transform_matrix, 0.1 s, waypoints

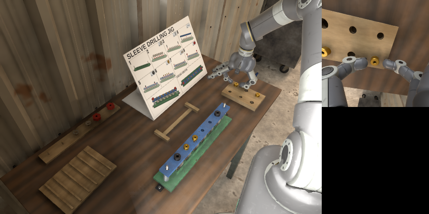R 324 -576 28, 0 0 -100, 100 -4 0, 31, tips 0 -28 158, 30 124 157, 0 26 160, -30 124 157. Base. Camera 217 410 816, 32 -62 -72, -88 -47 2
matrix: 0.041 0.999 -0.004 0.324 0.999 -0.041 0.001 -0.576 0.001 -0.004 -1.000 0.028; gripper: 0.031; thumb: 0.000 -0.028 0.158; index: 0.030 0.124 0.157; middle: 0.000 0.026 0.160; ring: -0.030 0.124 0.157
base: 0.000 0.000 0.000

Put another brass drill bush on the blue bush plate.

matrix: 0.040 0.999 -0.003 0.324 0.999 -0.040 0.000 -0.576 0.000 -0.003 -1.000 0.022; thumb: 0.000 -0.029 0.158; index: 0.030 0.125 0.157; middle: 0.000 0.026 0.161
base: 0.000 0.000 0.001
